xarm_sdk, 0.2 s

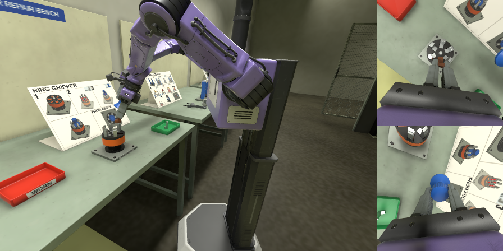R 558 -146 208, 41 9 -91, 91 3 41, 37. L 518 24 180, 42 1 -91, 5 -100 1, 13. Base. Camera 266 741 432, -5 -93 -38, -100 3 6
right.set_servo_cartesian([558.3, -146.4, 207.6, 155.7, -4.0, 93.7])
right.set_gripper_position(336)
left.set_servo_cartesian([518.5, 23.8, 179.6, 179.6, -24.8, 2.8])
left.set_gripper_position(121)
base.move(0.0, 0.0, 0.0)

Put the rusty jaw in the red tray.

right.set_servo_cartesian([558.2, -145.8, 208.2, 155.7, -4.0, 93.7])
right.set_gripper_position(246)
left.set_servo_cartesian([544.2, 54.3, 181.4, 175.3, -24.3, 5.1])
left.set_gripper_position(0)
